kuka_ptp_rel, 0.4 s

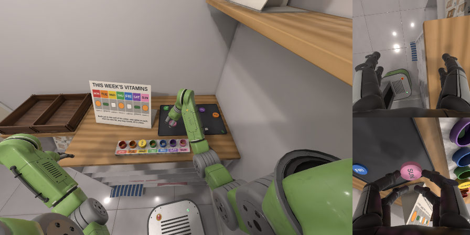R joints -7 10 39 76 143 138 0, 589 -72 99, 24 28 -93, -78 63 -1, 42, tips 19 -29 147, 18 29 147, -18 14 143, -18 -14 143. L joints 40 -24 81 66 117 139 -114, 383 503 113, 8 27 -96, 96 -29 0, 126, tips 18 74 147, 18 -74 147, -18 -74 147, -18 74 147. Torso joints 712. Base. Camera 109 -14 695, 64 -12 -76, -19 -98 0

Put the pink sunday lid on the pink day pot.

R: PTP_REL {A1 3.84, A2 -19.72, A3 13.38, A4 8.92, A5 -6.18, A6 12.79, A7 -20.22}
R: GRIP(27.6)
R: SET_thumb({thumb_x 0.0, thumb_y -2.4, thumb_z 0.2})
R: SET_index({index_x 0.5, index_y 2.8, index_z 0.9})
R: SET_middle({middle_x 0.0, middle_y 2.5, middle_z 0.8})
R: SET_ring({ring_x 0.0, ring_y -2.5, ring_z 0.7})
L: PTP_REL {A1 -0.04, A2 0.06, A3 -0.03, A4 -0.05, A5 -0.02, A6 -0.01, A7 0.04}
